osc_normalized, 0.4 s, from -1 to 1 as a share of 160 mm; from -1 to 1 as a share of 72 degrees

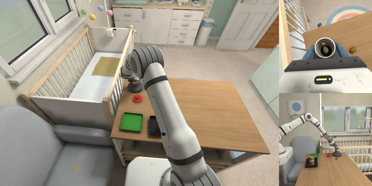R 751 246 104, 63 -17 -76, -27 -96 0, 71. Base. Head 4 49. Camera 2 156 787, 66 5 -75, 8 -100 0

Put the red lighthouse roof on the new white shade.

[-0.197, 0.035, 0.216, 0.000, 0.000, 0.000, 0.04, 0.000, 0.000, 0.000, 0.000, 0.000]
